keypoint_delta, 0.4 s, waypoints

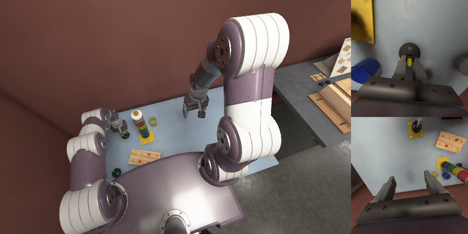R 88 607 367, 0 100 0, -95 0 -30, 76. L -368 966 425, 1 100 0, -94 1 -33, 22. Base. Camera 999, 0 87 49, 100 0 0

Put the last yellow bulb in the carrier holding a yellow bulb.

R500500500 L500480498500500501500499501 B500500500
